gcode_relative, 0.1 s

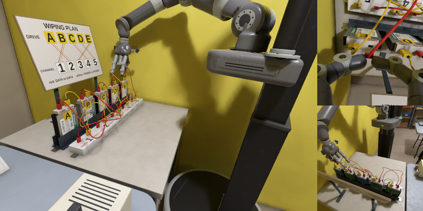R 751 31 242, 0 4 -100, -42 91 3, 7, tips 0 -18 160, 30 95 176, 0 12 160, -30 105 172. Base. Camera -54 755 454, 52 -76 -39, -80 -59 8

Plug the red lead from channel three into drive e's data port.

G91 G1 X2.2 Y1.7 Z-9.6 A-0.8 B1.7 C-1.5 S0.0
